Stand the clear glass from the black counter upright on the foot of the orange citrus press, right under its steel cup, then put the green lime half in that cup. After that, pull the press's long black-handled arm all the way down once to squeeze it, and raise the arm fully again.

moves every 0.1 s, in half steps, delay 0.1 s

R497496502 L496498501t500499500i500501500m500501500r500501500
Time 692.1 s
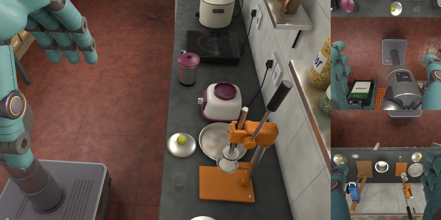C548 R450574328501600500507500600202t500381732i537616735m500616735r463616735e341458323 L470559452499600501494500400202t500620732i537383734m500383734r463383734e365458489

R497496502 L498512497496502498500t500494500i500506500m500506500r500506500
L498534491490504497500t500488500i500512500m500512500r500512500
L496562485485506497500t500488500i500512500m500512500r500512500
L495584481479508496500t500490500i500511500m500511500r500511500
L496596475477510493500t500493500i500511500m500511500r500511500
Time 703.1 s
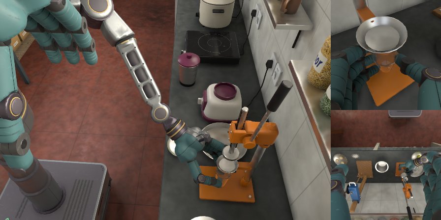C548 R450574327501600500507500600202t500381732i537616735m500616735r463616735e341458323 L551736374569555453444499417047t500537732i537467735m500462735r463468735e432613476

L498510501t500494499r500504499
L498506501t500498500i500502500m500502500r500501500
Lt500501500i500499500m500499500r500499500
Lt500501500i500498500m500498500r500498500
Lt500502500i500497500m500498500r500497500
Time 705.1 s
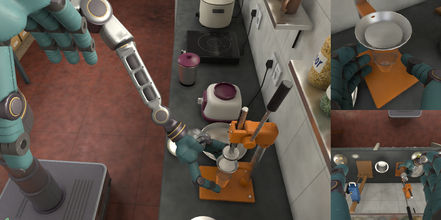C548 R450574327501600500507500600202t500381732i537616735m500616735r463616735e341458323 L551738374569555453444500417081t500556732i537447735m500446735r463447735e431617474

L498494501
hold
hold
L477490516
L457486529
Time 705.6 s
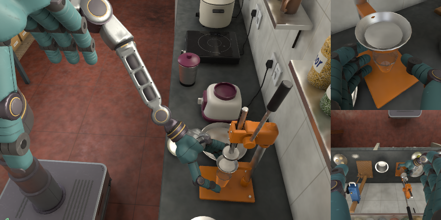C548 R450574327501600500507500600202t500381732i537616735m500616735r463616735e341458323 L551738374569555453444500417081t500556732i537447735m500446735r463447735e431617474

L446482538
L442480540
L443472544500506500500
L446462545503510500500
L448448551505516503500
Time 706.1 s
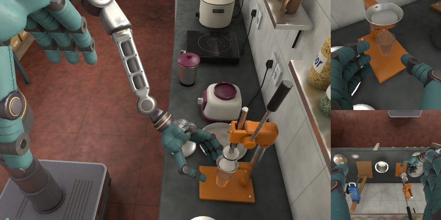C548 R450574327501600500507500600202t500381732i537616735m500616735r463616735e341458323 L536733384569555453443501418081t500556732i537446735m500446735r463447735e432609490

L451438551507520505500
L460442547507518505500
L470458533505514503500
L484476515
hold
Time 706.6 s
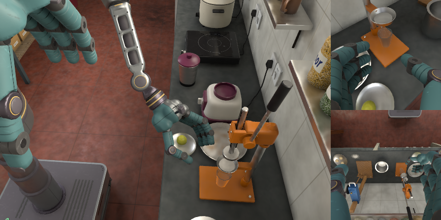C548 R450574328501600500507500600202t500381732i537616735m500616735r463616735e341458323 L526720395562559448433505426081t500556732i537446735m500446735r463447735e432590506

L499498498498502501500
hold
hold
L497494502
hold
